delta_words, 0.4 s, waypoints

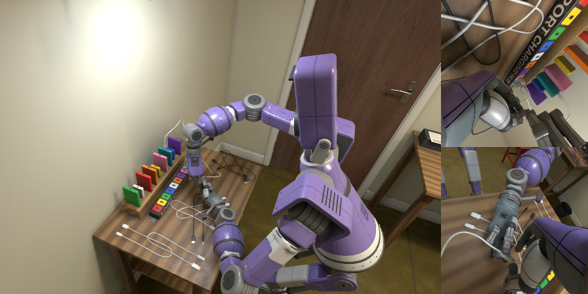R -32 917 830, -6 95 32, 18 32 -93, 13, tips 17 27 106, 17 67 108, 7 44 74, -10 40 66. L -9 928 829, -34 -56 75, 25 -83 -50, 2, tips 16 -37 124, 24 -55 125, 8 -53 125, -10 -43 56. Base. Camera 1049, 5 66 75, 100 -8 0

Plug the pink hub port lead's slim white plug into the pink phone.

R left 11 up 32 away 14 tipaway 0 open 1t501500500i499500500m500500500r500500500 L down 1 tipaway 0 close 1t503478491i498510496m497511494r500501500 B500500500
